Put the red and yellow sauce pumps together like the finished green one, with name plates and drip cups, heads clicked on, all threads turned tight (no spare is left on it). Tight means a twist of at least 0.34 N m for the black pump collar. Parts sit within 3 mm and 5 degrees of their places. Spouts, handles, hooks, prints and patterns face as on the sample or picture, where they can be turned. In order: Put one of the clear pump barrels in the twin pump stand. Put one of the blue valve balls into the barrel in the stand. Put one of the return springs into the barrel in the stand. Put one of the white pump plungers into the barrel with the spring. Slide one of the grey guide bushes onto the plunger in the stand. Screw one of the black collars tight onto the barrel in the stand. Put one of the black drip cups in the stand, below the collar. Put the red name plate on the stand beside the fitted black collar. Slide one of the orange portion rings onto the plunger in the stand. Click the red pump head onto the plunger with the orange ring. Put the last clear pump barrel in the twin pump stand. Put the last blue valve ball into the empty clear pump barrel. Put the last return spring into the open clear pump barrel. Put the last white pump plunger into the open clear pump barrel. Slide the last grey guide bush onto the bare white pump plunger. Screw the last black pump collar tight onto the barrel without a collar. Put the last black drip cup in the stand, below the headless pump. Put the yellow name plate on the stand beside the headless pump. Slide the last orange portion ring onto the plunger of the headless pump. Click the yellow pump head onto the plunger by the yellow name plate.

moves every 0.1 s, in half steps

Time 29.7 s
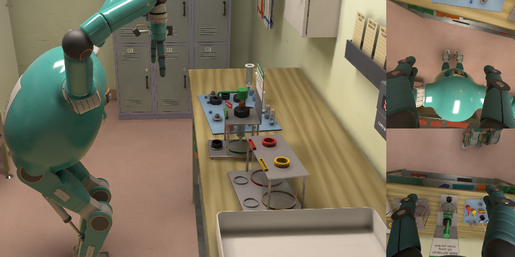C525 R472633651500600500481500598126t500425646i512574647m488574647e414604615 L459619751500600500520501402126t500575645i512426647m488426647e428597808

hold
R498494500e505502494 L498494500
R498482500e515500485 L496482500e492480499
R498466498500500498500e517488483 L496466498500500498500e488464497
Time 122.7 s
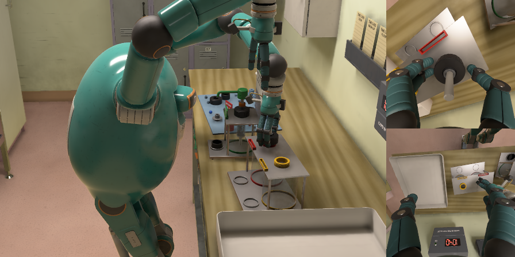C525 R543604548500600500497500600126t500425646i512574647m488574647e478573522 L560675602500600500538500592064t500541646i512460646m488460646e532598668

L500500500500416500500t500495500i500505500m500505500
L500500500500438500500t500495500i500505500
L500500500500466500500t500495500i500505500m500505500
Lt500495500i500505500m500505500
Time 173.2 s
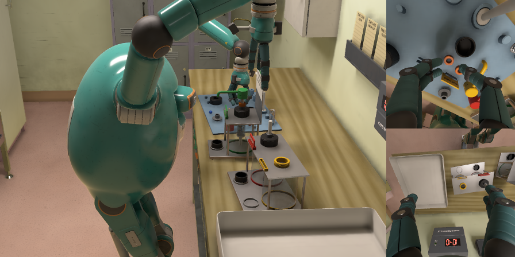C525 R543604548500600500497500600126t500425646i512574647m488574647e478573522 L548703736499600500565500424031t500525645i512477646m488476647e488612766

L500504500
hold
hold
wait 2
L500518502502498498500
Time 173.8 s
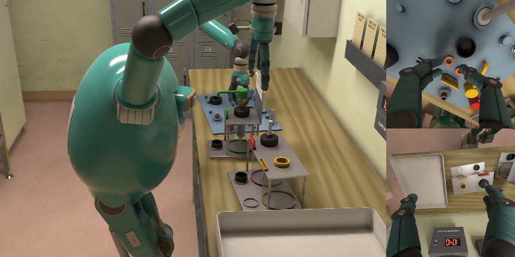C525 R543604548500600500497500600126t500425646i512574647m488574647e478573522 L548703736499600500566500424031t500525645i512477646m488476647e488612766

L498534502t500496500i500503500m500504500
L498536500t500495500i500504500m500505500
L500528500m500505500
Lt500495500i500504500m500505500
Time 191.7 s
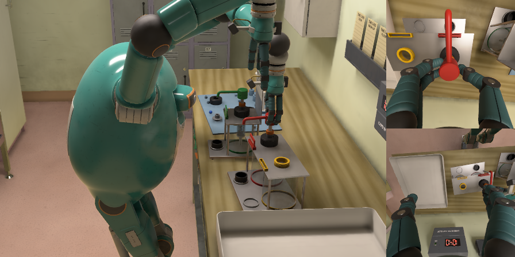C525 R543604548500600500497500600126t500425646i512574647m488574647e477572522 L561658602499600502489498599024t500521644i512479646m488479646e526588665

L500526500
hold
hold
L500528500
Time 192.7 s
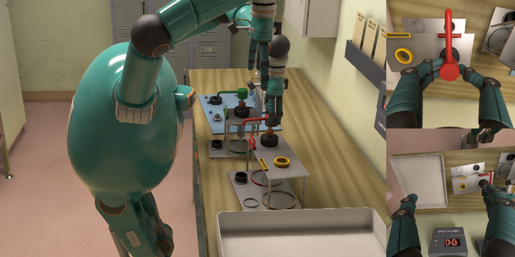C525 R543604548500600500497500600126t500425646i512574647m488574647e478572522 L560660602498600502489498599024t500521644i512479646m488479646e527589665

Lt500492498i500506499m500506499
L500514500t500501500i500499500m500499500
Lt500502500i500498500m500498500
Lt500502500i500497500m500497500
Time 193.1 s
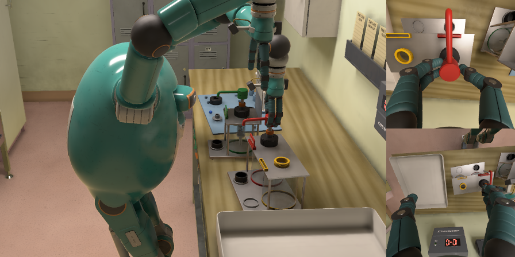C525 R543604548500600500497500600126t500425646i512574647m488574647e478573522 L560661602498600502489497599029t500523645i512477646m488478646e527589665

Lt500503500i500496500m500496500
Lt500505500i500495500m500494500
L500500500t500506501
Lt500504501i500497501m500497501
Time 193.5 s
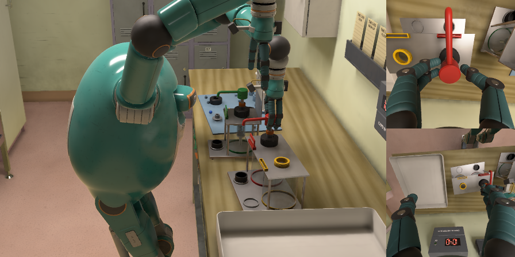C525 R543604548500600500497500600126t500425646i512574647m488574647e477573522 L560661602498600503489497599038t500528645i512473646m488473646e527589665

hold
hold
hold
L500480500
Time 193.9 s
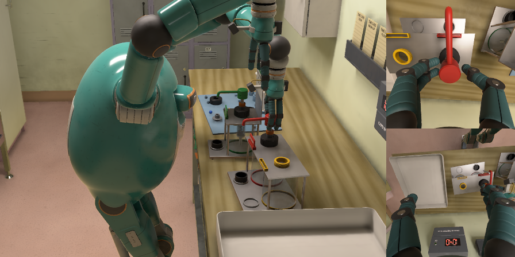C525 R543604548500600500497500600126t500425646i512574647m488574647e477573522 L560661602498600503489497599042t500530646i512471647m488471647e527589665

L500460500
L502450502
L503452508t500504500i500496500m500496500
L514456525i500495500m500495500
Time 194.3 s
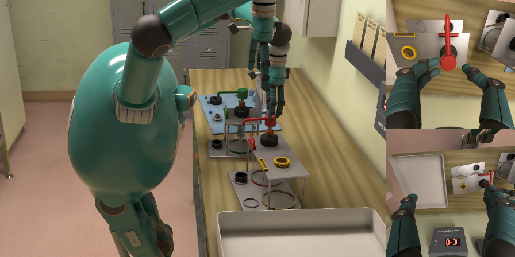C525 R543604548500600500497500600126t500425646i512574647m488574647e477572522 L561651603498600503489497599042t500531646i512471647m488471647e525586666

L526458546500502500500t500504500
L536456575
L540454597498502500500i500499500
L537462613
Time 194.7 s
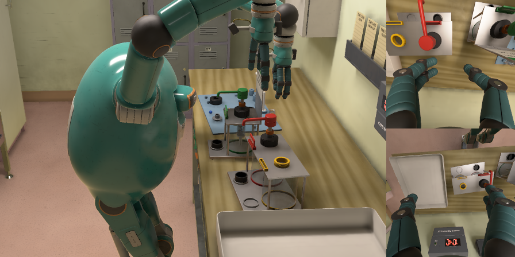C525 R543604548500600500497500600126t500425646i512574647m488574647e477573522 L569640621498600501490498600050t500534646i512467647m488467647e526581677

L530476620500502500500
L520492625
L513506627502502500500
L505518628500502500500
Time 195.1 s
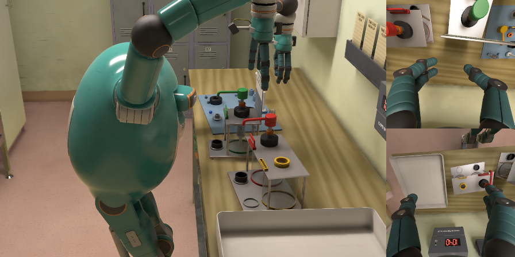C525 R543604548500600500497500600126t500425646i512574647m488574647e477573522 L572639648498600502492498600050t500534646i512467647m488467647e524578700

L498526625500502498500e475500604
L496532625e470504597
L494536623500502500500e467510591
L494534623e465520591
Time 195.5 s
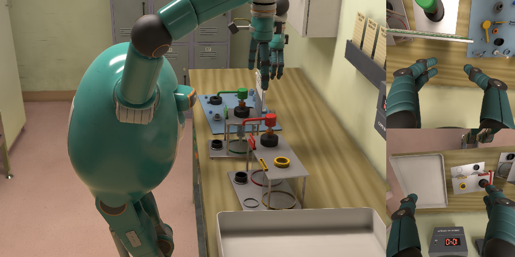C525 R543604548500600500497500600126t500425646i512574647m488574647e477572522 L571646675499600501493499600050t500534646i512467647m488467647e518579722

L494540623500502500500e465526587
L498536625
L500532624
L502524624500502500500
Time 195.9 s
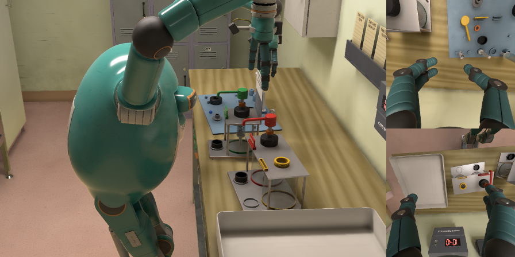C525 R543604548500600500497500600126t500425646i512574647m488574647e478573522 L570654702499600500494500600050t500534646i512467647m488467647e509586740

L502528626
L507530628502502500500
L508530626e469524539
L506530626500502498500e472520530
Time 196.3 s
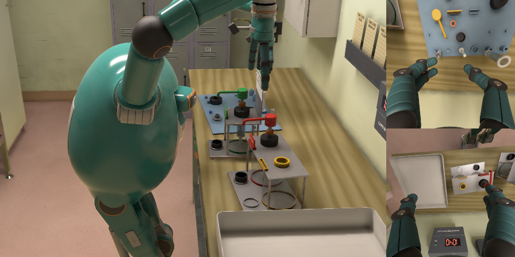C525 R543604548500600500497500600126t500425646i512574647m488574647e478573522 L571660730499600500496500600050t500534646i512467647m488467647e502592751

L504528624e476522530
L504532626
L506534622502502500500
L505530610
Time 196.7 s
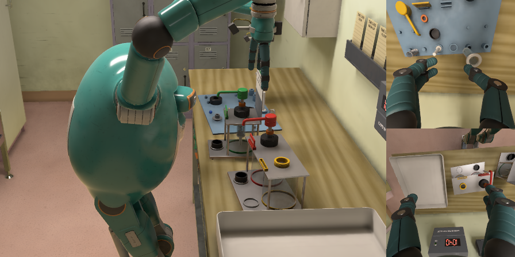C525 R543604548500600500497500600126t500425646i512574647m488574647e478573522 L572667757499600500497500600050t500534646i512467647m488467647e498598756

L502528592
L501524564500502498500
L501518538
L502510520
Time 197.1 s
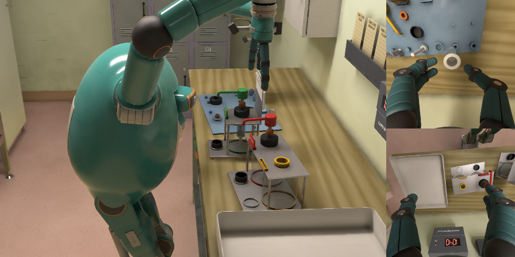C525 R543604548500600500497500600126t500425646i512574647m488574647e478573522 L572672769500600499498501600050t500534646i512467647m488467647e499602758

L501504508
L500502502
hold
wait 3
L500512500
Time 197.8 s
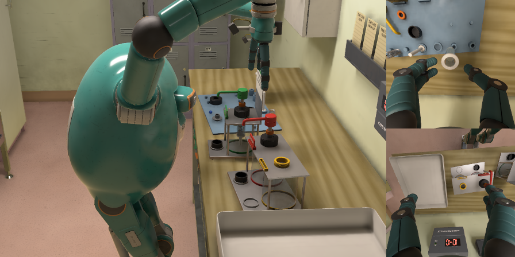C525 R543604548500600500497500600126t500425646i512574647m488574647e478573522 L572672770500600500498500600050t500534646i512467647m488467647e499603758

L500524500502500500500
L502532500
L502532500t500496500i500504500m500505500
L500526498t500495500i500505500
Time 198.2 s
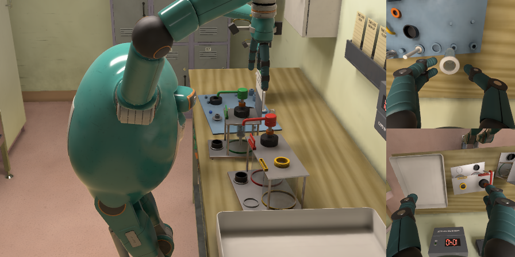C525 R543604548500600500497500600126t500425646i512574647m488574647e478573522 L572677770500600501498499600050t500534646i512467647m488467647e500605758

L500518498t500495500i500505500m500505500
L500508500500498500500t500495500i500505500m500506500
Lt500495500i500505500m500506500
Lt500495500i500505500m500506500
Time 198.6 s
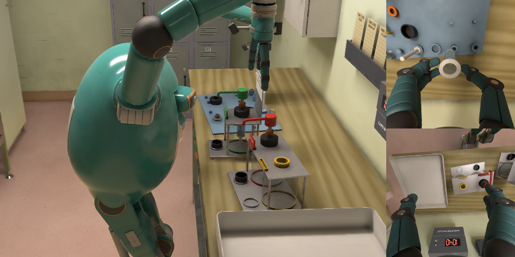C525 R543604548500600500497500600126t500425646i512574647m488574647e478573522 L572680770500600501497499600037t500528646i512473647m488474647e500605758

Lt500499500i500505500m500501500
Lt500498499i500501499m500502499
Lt500495499i500503499m500504499
Lt500491497i500505498m500507498
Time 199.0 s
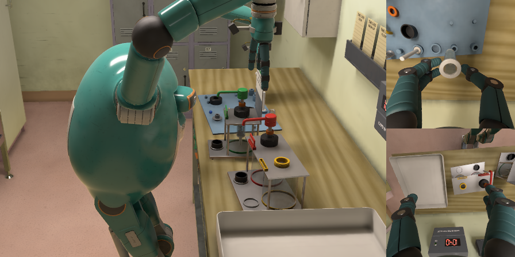C525 R543604548500600500497500600126t500425646i512574647m488574647e478573522 L572680770500600501497499600036t500528646i512475647m488475647e500605758

Lt500489497i500506498m500508498
L500496500
L500480500t500492498i500506499m500507498
L500460500m500508498
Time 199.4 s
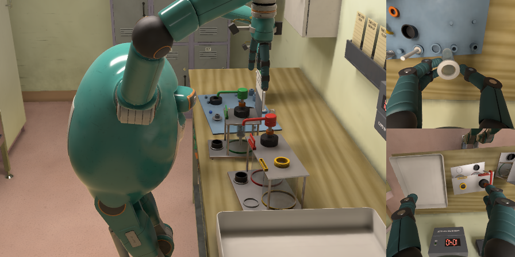C525 R543604548500600500497500600126t500425646i512574647m488574647e478573522 L572679770500600501497499600030t500523645i512477646m488476646e500605758

L501448494
L503444486e501474490
L509438465e505470486
L515428443
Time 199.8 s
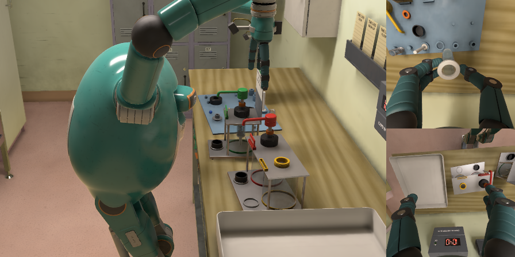C525 R543604548500600500497500600126t500425646i512574647m488574647e478573522 L573666766500600500497500600029t500524645i512478646m488477646e499600756

L521428420
L526424402
L525444386
L522468378
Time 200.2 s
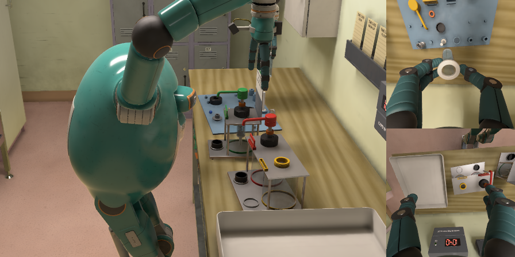C525 R543604548500600500497500600126t500425646i512574647m488574647e478573522 L578652746500600501497499600029t500524645i512478646m488477646e504593750

L518486384
L514496397e525478464
L508498423e522484470
L506498449
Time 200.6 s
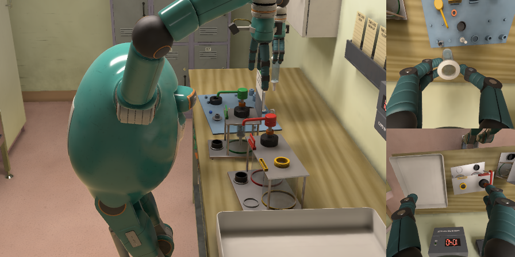C525 R543604548500600500497500600126t500425646i512574647m488574647e478573522 L582650724500600501497499600029t500524645i512478646m488477646e510589743

L504500476
L501504494498500502500
hold
hold
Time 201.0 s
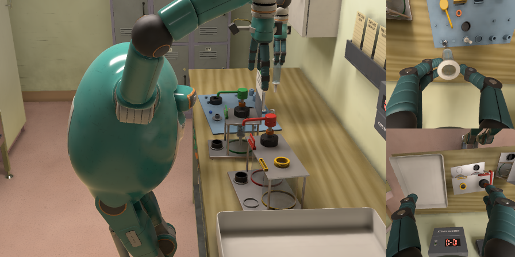C525 R543604548500600500497500600126t500425646i512574647m488574647e478572522 L582650721499600500497500600029t500524645i512478646m488477646e511589741

hold
B500497501
B500491503
B499485505
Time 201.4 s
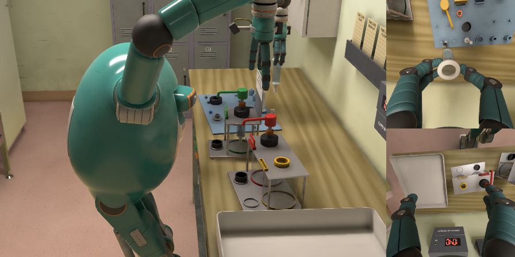C525 R543604547500600500496500600126t500425646i512574647m488574647e478572521 L582650720499600500496500600029t500524645i512478646m488477646e510589740

B498479507
B498474508
B499470509
B499467511
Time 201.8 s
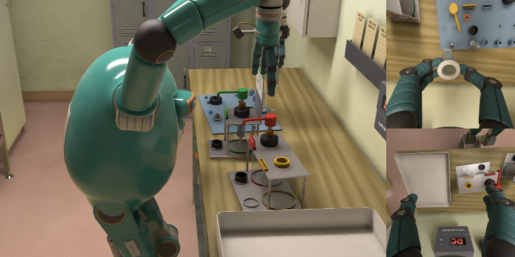C525 R545604537500600500494500600126t500425646i512574647m488574647e480572511 L579650711500600500494500600029t500524645i512478646m488477646e508589731

B498466512
B498465511
B498465511
B498467511
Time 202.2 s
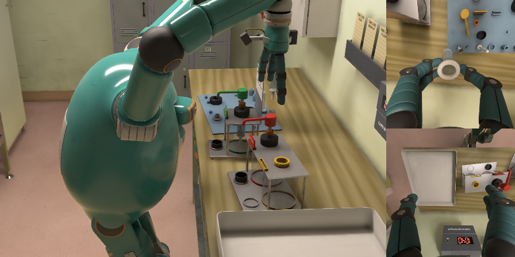C525 R548604526500600500491500600126t500425646i512574647m488574647e484572497 L577650701499600500491500600029t500524645i512478646m488477646e504589717

B498470510
B499474509
B499478507
B499483505
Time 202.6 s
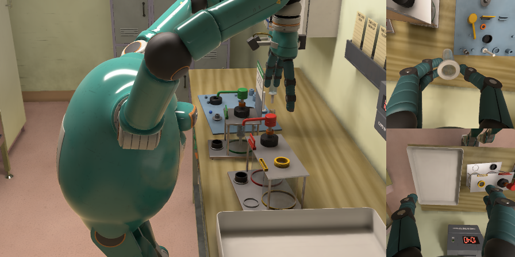C525 R551605516500600500488500599126t500425646i512574647m488574647e488572486 L575650692499600500488500599029t500524645i512478646m488477646e502589707

B499489503
hold
hold
hold
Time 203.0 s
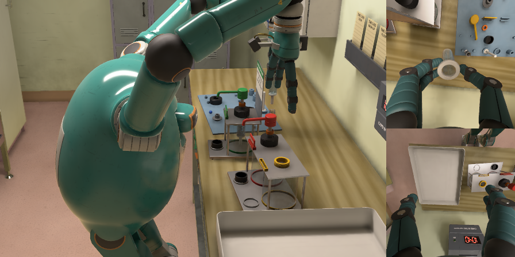C525 R551604515500600500487500599126t500425646i512574647m488574647e489573483 L574650691499600500488500599029t500524645i512478646m488477646e501589704

hold
hold
hold
hold
